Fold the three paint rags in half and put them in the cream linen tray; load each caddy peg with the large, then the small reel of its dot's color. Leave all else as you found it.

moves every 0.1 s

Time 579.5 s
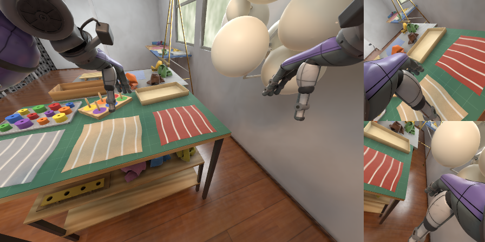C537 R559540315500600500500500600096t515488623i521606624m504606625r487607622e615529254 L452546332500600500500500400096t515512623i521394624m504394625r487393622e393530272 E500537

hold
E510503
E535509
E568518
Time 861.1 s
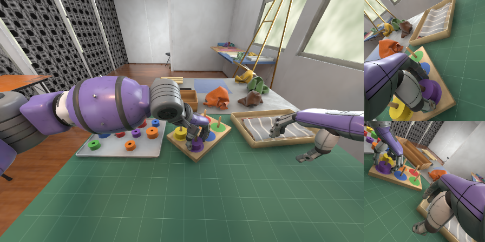C537 R567564302493598516464482592060t515509625i521584625m504584625r487585622e624532212 L511584323500600500427500431051t515489625i524423626m506422626r490457557e419538291 E500537

Lt500503500r500501505
Lt500499500r500501505
Lr500501505
Lr500501504
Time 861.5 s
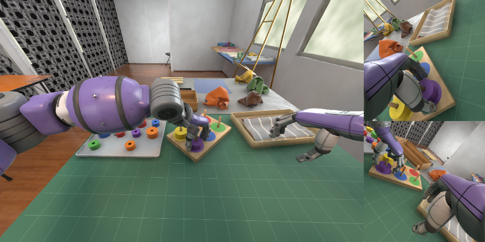C537 R567564302493598516464482592060t515509625i521584625m504584625r487585622e624532212 L511584323500600500427500431060t515491625i524416626m506416626r490459563e419538291 E500537

hold
hold
L500495500
L500489500500500501500
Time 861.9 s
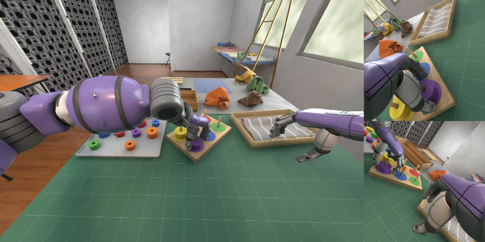C537 R567564301493598516464482592060t515509625i521584625m504584625r487585622e624532212 L511583323500600500427500431060t515491625i524416626m506416626r490459566e419538291 E500537

L500482500
L500477500
L496471501e500483499
L492469503e496481497
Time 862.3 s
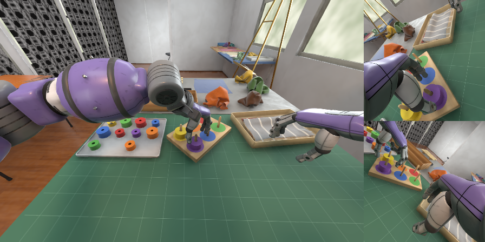C537 R567564302493598516464482592060t515509625i521584625m504584625r487585622e624532212 L511575323500600500427500431060t515491625i524416626m506416626r490459566e419532291 E500537

L486477507
L480487509
L474494511
L469497513
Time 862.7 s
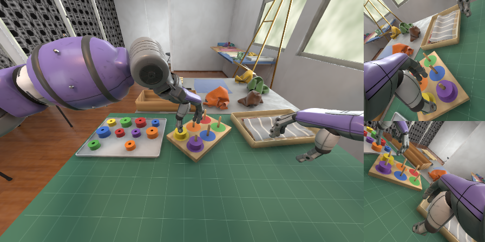C537 R567564301493598516464482592060t515509625i521584625m504584625r487585622e624532212 L502566327500600500427500431060t515491625i524416626m506416626r490459566e413529288 E500537

L466499514
L467500513
L468502513e482501488
L469504513
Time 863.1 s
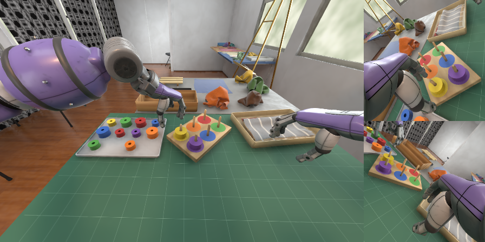C537 R567564301493598516464482592060t515509625i521584625m504584625r487585622e624532212 L488566333500600500427500431060t515491625i524416626m506416626r490459566e404531282 E500537

L469508513
L470513513
L473516512
L476518510
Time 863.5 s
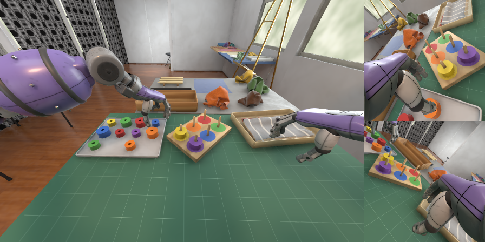C537 R567564301493598516464482592060t515509625i521584625m504584625r487585622e624532212 L476570338500600500427500431060t515491625i524416626m506416626r490459566e398535278 E500537

L480523508500499500500
L484528506
L492527503e496508496
L497524501
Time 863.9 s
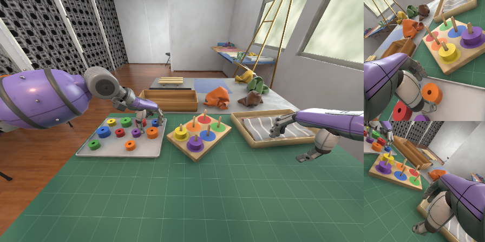C537 R567564301493598516464482592060t515509625i521584625m504584625r487585622e624532212 L468582341500600500428500431060t515491625i524416626m506416626r490459566e395539275 E500537

L500518500
L500514500
L500507500
hold
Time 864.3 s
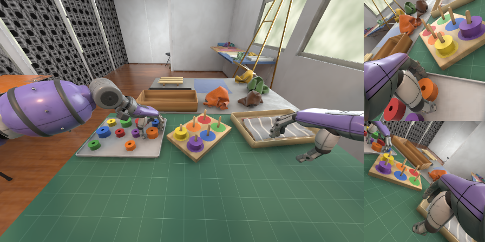C537 R567564301493598516464482592060t515509625i521584625m504584625r487585622e624532212 L468588341500600500428500431060t515491625i524416626m506416626r490459566e395542275 E500537

hold
Lt500498500i500502500m500503500
Lt500496500i500504500m500505500
Lm500505500
Lt499496500i500505500m500505500
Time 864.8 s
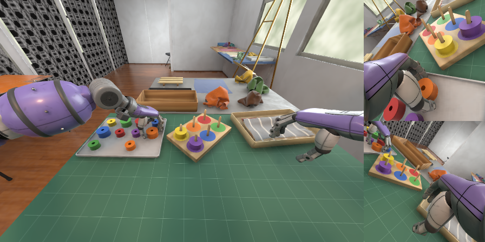C537 R567564301493598516464482592060t515509625i521584625m504584625r487585622e624532212 L468588341500600500428500431052t516487625i524420626m506420626r490459566e395542275 E500537

Lt499496500i500505500m500505500
Lt500496500i500506500m500505500
Lt500496500i500506500m500506500
Lt500496500i500506500m500506500
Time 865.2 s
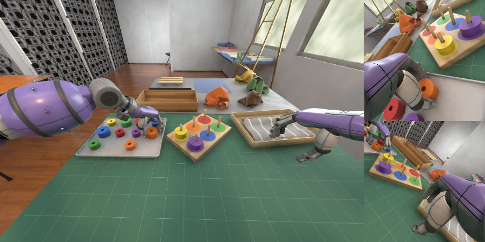C537 R567564301493598516464482592060t515509625i521584625m504584625r487585622e624532212 L468588341500600500428500431043t515484625i524427626m506426626r490459566e395542275 E500537

Lt500501500i500507500m500500499
Lt500498499i499502499m500502499
Lt501491499i499503499m500504499r500500499
Lt501485498i499504499m500507499r500500497
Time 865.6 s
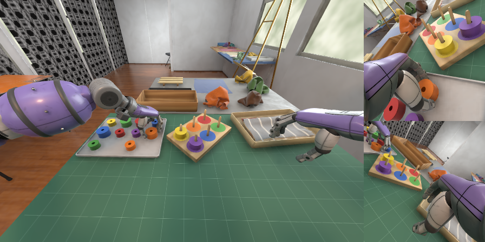C537 R567564301493598516464482592060t515509625i521584625m504584625r487585622e624532212 L468588341500600500428500431042t515485624i524428625m506427625r490459566e395542275 E500537

Lt501483497i499507498m500508498
Lt501486498i499506499m500507498r500500497
Lt500489499m500506498r500500497
hold
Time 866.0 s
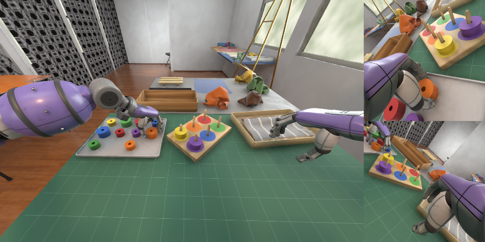C537 R567564301493598516464482592060t515509625i521584625m504584625r487585622e624532212 L468588341500600500428500431041t515484625i524429625m507427625r490459561e395542275 E500537

Li500505499r500500497
hold
L500495500r500499497
L500489500
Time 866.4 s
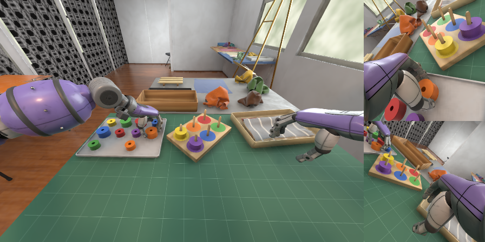C537 R567564301493598516464482592060t515509625i521584625m504584625r487585622e624532212 L468587341500600500428500431041t515484625i524429625m507427625r490459558e395542275 E500537

L501482500
L501476500500501500500r500499498
L504471501
L509469502
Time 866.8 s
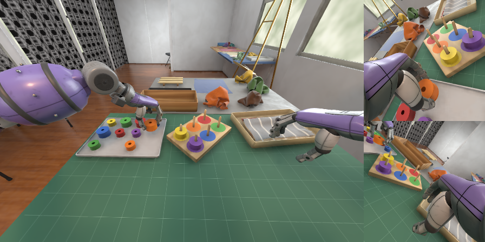C537 R567564301493598516464482592060t515509625i521584625m504584625r487585622e624532212 L469578341500600500427500431041t515484625i524429625m507427625r490458556e396538276 E500537

L516472503e511485510
L521476504e516485513
L527481505e521489516
L532485506e524490517
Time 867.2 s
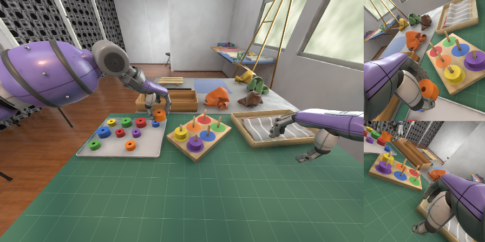C537 R567565302493598516464482592060t515509625i521584625m504584625r487585622e624532212 L479567343500600500427499431041t515484625i524429625m507427625r490457556e403533281 E500537

L532492507
L533496507
L533500506
L533500506
